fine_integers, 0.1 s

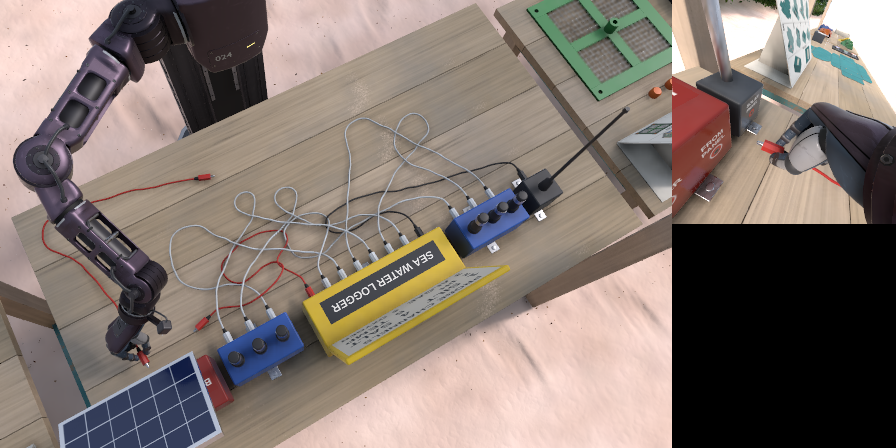R 566 -458 59, 37 2 -93, 2 -100 -2, 4, tips 12 26 104, 13 47 106, 6 37 55, -8 34 50, -18 33 45. Base. Camera 818 -221 1231, -25 20 -95, 49 87 6
56584,-45761,5899,-30658,-273,-5889,354,1241,2579,10433,1334,4723,10605,573,3662,5471,-805,3360,4990,-1773,3314,4474,0,0,0

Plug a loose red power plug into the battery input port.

56246,-44423,7704,-28914,372,-5602,0,1398,3844,10062,1541,3496,10167,572,3709,5359,-806,3360,4823,-1768,3413,4309,2,16,1
